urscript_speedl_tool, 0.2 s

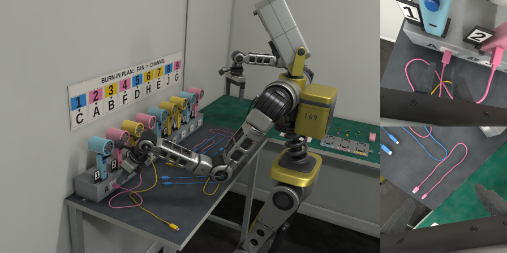R 267 582 1835, 0 100 0, -46 0 89, 110. L -215 730 1191, -46 87 19, 38 0 93, 29. Base. Camera 808, 2 39 92, 100 -6 0

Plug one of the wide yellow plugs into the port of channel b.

speedl(in_tool([0.000, 0.000, 0.000, 0.00, 0.00, 0.00]), a=5) # right
rq_move(0) # right
speedl(in_tool([-0.014, -0.004, -0.010, 0.07, -0.02, -0.17]), a=5) # left
rq_move(158) # left
set_base([0.000, 0.000, 0.00])
